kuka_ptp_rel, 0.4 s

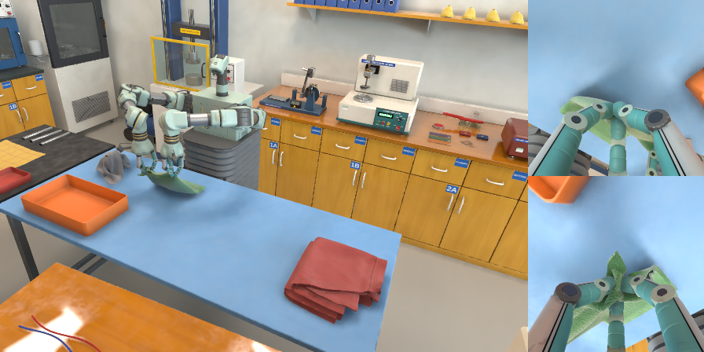R joints 110 16 -107 77 -97 98 11, 564 -64 135, 0 5 -100, -97 -26 -2, 6, tips 0 -8 145, 7 8 146, -13 8 144. L joints 113 18 -106 70 -99 106 0, 582 101 176, 0 -5 -100, 97 -26 1, 0, tips 0 3 146, 3 -7 148, -13 -4 142. Torso joints 248. Base. Camera 1624 992 940, -79 -36 -50, -44 90 5

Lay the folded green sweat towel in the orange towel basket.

R: PTP_REL {A1 -0.30, A2 0.11, A3 0.05, A4 0.59, A5 -0.17, A6 -0.40, A7 0.66}
R: GRIP(35.8)
L: PTP_REL {A1 -0.26, A2 0.61, A3 0.23, A4 1.61, A5 -0.18, A6 -0.59, A7 1.27}
L: GRIP(42.1)
